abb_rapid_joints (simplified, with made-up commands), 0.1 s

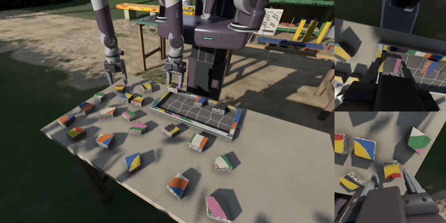R joints 31 44 37 100 -5 0 -53, 323 -347 865, 0 0 -100, 45 -89 0, 70. L joints -57 44 31 110 -1 -5 -121, 213 -52 880, 0 0 -100, -1 100 0, 55. Torso joints 830. Base. Camera 874 291 1322, -66 -39 -64, -50 86 -1
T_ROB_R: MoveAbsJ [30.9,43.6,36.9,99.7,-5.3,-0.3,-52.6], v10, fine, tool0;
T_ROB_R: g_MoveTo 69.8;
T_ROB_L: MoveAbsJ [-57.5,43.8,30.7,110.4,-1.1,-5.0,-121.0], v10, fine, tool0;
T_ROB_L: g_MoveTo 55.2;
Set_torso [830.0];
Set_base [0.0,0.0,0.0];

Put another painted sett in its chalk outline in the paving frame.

T_ROB_R: MoveAbsJ [30.9,44.9,34.6,101.1,-5.9,-0.7,-52.0], v100, fine, tool0;
T_ROB_L: MoveAbsJ [-57.5,43.7,30.7,110.5,-1.0,-5.0,-121.1], v10, fine, tool0;
T_ROB_L: g_MoveTo 42.0;
Set_base [0.0,-0.1,0.0];
